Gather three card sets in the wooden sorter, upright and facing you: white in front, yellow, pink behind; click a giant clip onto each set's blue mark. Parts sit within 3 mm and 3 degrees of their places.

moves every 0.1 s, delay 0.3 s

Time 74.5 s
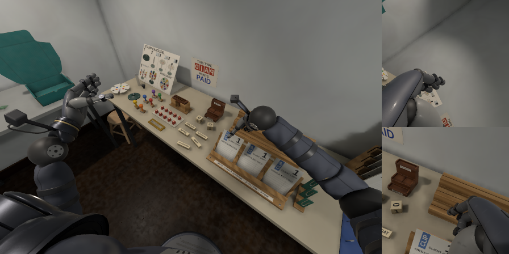C547 R550619358468593517564508577070t515488623i515602625m506543575r490541566l478539559e604594273 L429561351574483566568513427096t515512623i521394624m504394625r487393622l472396602e423632248

R517500490t500512501i500488500
R529500482500500499500t500511501i500490500
R539500476t500513500i500494499
R545500472500500499500t500512500i500492499e534491462
R546500471t500513500i500489500e533488458
R546500472500500499500t500513500i500489500e530486456
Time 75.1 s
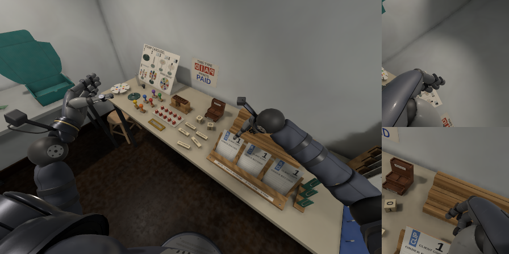C547 R558619354468593518564507577055t515498624i515591626m506543574r490541566l479539559e609594267 L429561351574483566568513427096t515512623i521394624m504394625r487393622l472396602e423632248

R546501472500500498500t500511500i500488500e527484455
R546501472t500510500i500488500
R546500472500500499500t500509500i500488500
R546500471500500499500t500509500i500488500
R546500471t500510500i500494500
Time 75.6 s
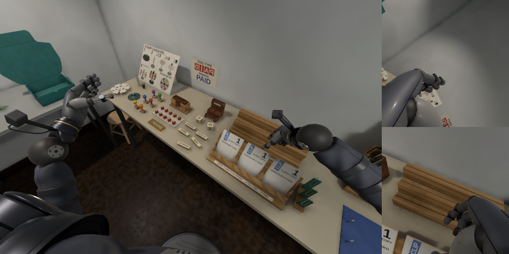C547 R580620341470594518564506577033t515514624i515579626m506543574r490541566l479539559e626588245 L429561351574483566568513427096t515512623i521394624m504394625r487393622l472396602e423632247

R546500472500500499500t500506500i500497500
R546501472500500498500t500503499i501494498m500500499r500500499
R546502472t500502500i500498500m500501500r500500501
R545505473500500499500t500502499i500497499r500499500
R538516477t500505499i500496499m500500498r500500498l500501498
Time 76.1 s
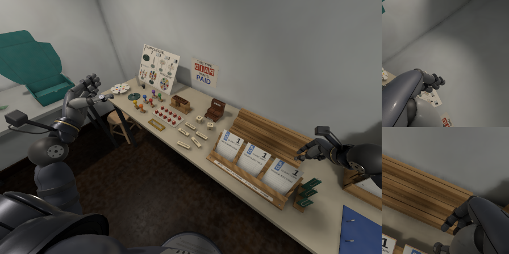C547 R607620324472594518564504577010t515529625i515564626m506543574r490541566l479539559e635574220 L429561351574483566568513427096t515512623i521394624m504394625r487393622l472396602e423632248

R529527483t500502500i500501500m500500501r500500501l500500501
R516529490t500501500i500499500m500499500r500501500l501500500
R507522496500500499500t500502500i500498500m500500498r500500498l501500499
R501513499t500503499i500496499
Rt500501500i500501500m500500501r500500501l500500501
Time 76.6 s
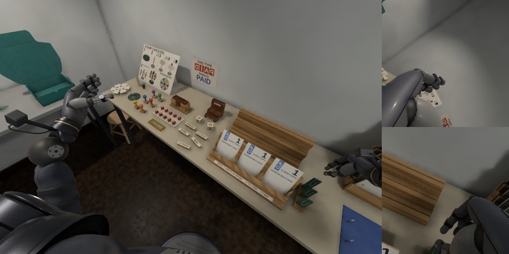C547 R629627311474595518564503577003t516533623i516558624m506544573r490540565l478539558e636559206 L429561351574483566568513427096t515512623i521394624m504394625r487393622l472396602e423632248

Rt499498501i499504501m500500502r500500502
hold
Rm500500501r500500501
hold
hold
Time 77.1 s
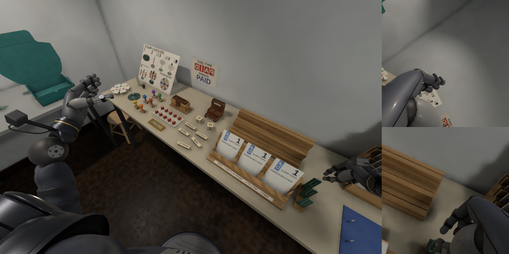C547 R631633309475595518564502577001t516535623i516558624m506543573r490540565l479539558e636561205 L429561351574483566568513427096t515512623i521394624m504394625r487393622l472396602e423632247

R499499501
hold
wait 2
R500507500
R500514500500499500500
R499519500
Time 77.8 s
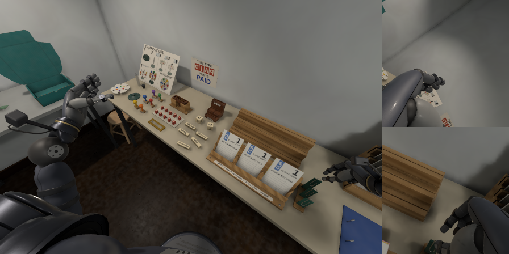C547 R630633310475595518564502577005t515532624i515561625m506543574r490540566l479539560e636561206 L429561351574483566568513427096t515512623i521394624m504394625r487393622l472396602e423632247

R500520500
R500518500
R500515499
R500508499
R500502500
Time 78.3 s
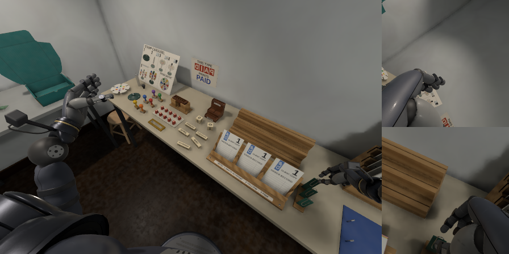C547 R630639310474595518563502577005t515532624i515561625m506543574r490540566l479539560e636565207 L429561351574483566568513427096t515512623i521394624m504394625r487393622l472396602e423632247

hold
hold
Rt500505500i500496500
Rt500506500
Rt500506500i500495500
Rt500505500i500495500
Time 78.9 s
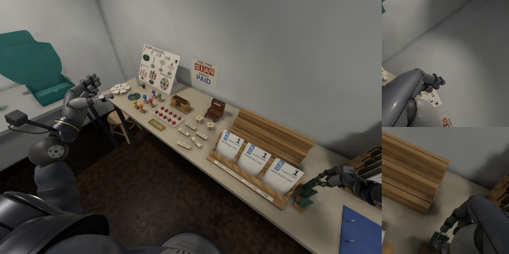C547 R630644310475595518563502577005t515532624i515561625m506543574r490540566l479539560e635567208 L429561351574483566568513427096t515512623i521394624m504394625r487393622l472396602e423632247

Rt500501499i500498499
Rt501505498i501494498m500500499r500500499l500500499
R500499500t501508497i501493497m500500497r500500497l501500497
R500491500
R500481500m500500497r500500497
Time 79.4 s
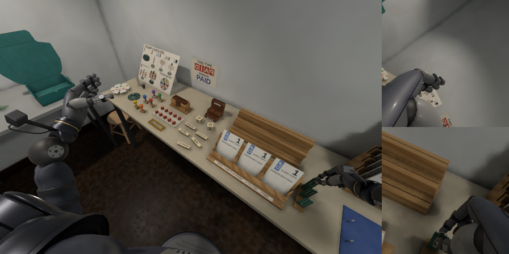C547 R630644310475595518563502577000t515537625i516557626m506543574r490540566l479539560e635567208 L429561351574483566568513427096t515512623i521394624m504394625r487393622l472396602e423632247

R499468500m500500497r500500497l501500497
R499459500m500500497
R498452502m500500497r500500497
R494452505499500501500m500500497r500500497l500501498
R483458514498500502500
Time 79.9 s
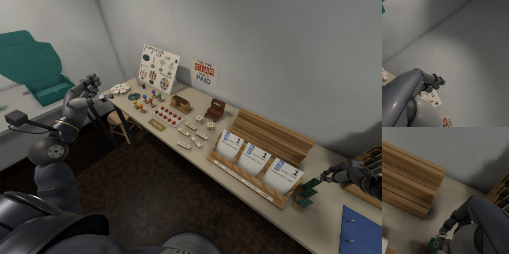C547 R630636310475595518563502577000t515538624i516556625m506544571r490540562l479539556e636563206 L429561351574483566568513427096t515512623i521394624m504394625r487393622l472396602e423632247

R472467523497500503500m500500497r500501498
R463482531495500504500e501533539
R459495535494501504500m500501498l500501499
R456502536494501504500
R456504535494501504500r499501499
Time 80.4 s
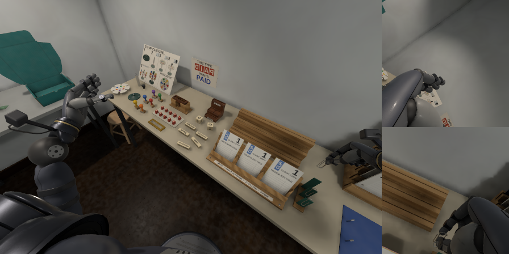C547 R621612317472595515563507577000t515538624i516556625m506544566r490541558l479540553e636562209 L429561351574483566568513427096t515512623i521394624m504394625r487393622l472396602e423632248

R456503535495501504500
R456503535495501505500
R456504535494501505500
R457503535494501504500e474508553
R456503535494501504500e472504550
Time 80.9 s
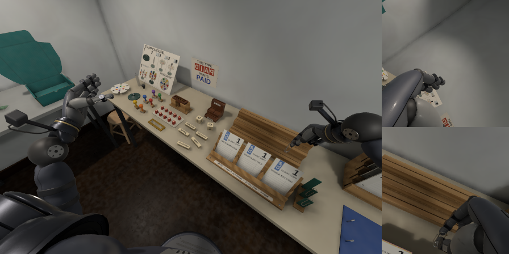C547 R600612334465594506564519575000t515538624i516556625m506545565r490542557l479541552e631580238 L429561351574483566568513427096t515512623i521394624m504394625r487393622l472396602e423632248

R457503535495501504500e469502547
R457503535495500505500
R457503535495501505500
R457504534495501504500
R460503532495501504500
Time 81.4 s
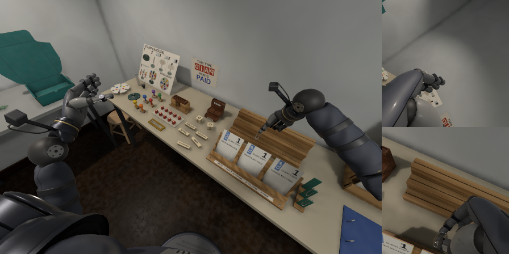C547 R574614354456590495562534570000t515538624i516556625m506545565r490542557l479541552e616584266 L429561351574483566568513427096t515512623i521394624m504394625r487393622l472396602e423632248

R470502524496501503500
R480501515498500502500
R491500507
hold
R501500500500501500500
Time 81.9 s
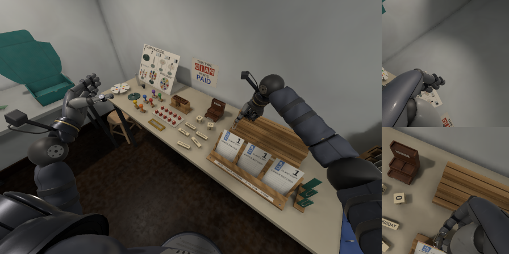C547 R554616370450586487560545566000t515538624i516556625m506545565r490542557l479541552e596582286 L429561351574483566568513427096t515512623i521394624m504394625r487393622l472396602e423632247

hold
R500500500
R500501499
R499506497501499500500
R497512495501499499500
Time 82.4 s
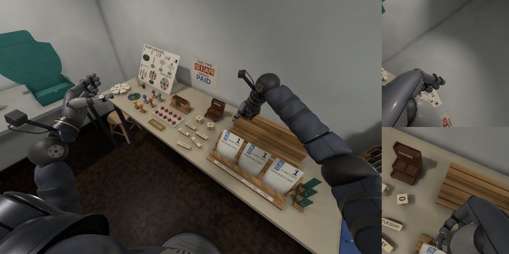C547 R552616371449585487560545566000t515538624i516556625m506545565r490542557l479541552e593581288 L429561351574483566568513427096t515512623i521394624m504394625r487393622l472396602e423632248

R495516492
R493516491
R493517492
R493518493e502508494
R494519493
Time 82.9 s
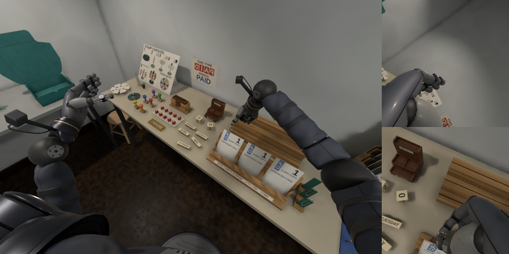C547 R551620369450586488560544567000t515538624i516556625m506545565r490542557l479541552e594584286 L429561351574483566568513427096t515512623i521394624m504394625r487393622l472396602e423632248

R496516494
R498509496
hold
hold
R499501500t501505499i501495499
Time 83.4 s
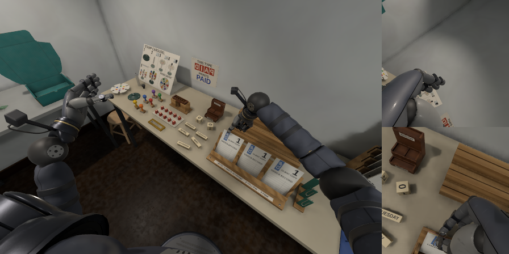C547 R547630365450586488560544567000t515538624i516556625m506545565r490542557l479541552e594589283 L429561351574483566568513427096t515512623i521394624m504394625r487393622l472396602e423632248

R499502499t500502500i500498500
Rt500499500i500501500
R501499500t500498500i500502500
R502494502t500497499i500503499
R504488504t500497500i499503500
